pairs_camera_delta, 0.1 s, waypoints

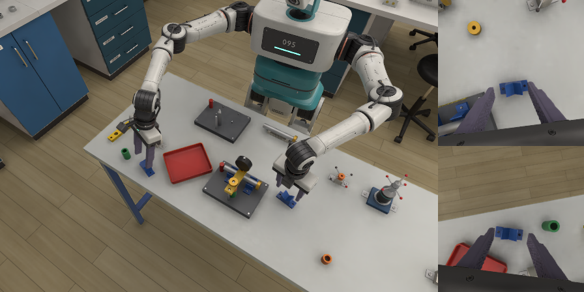R -274 43 1054, -21 69 70, -62 -64 45, 67. L 239 150 986, 10 49 87, 73 55 -39, 67. Base. Camera 959, 0 -58 -82

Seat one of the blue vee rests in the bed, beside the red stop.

R: position x=+0 y=+1 z=+2 rotation rx=-0.1 ry=-0.1 rz=+0.0 | L: position x=-1 y=+0 z=+0 grip=+1 | base forward=+0 left=+0 turn_left=+0.0
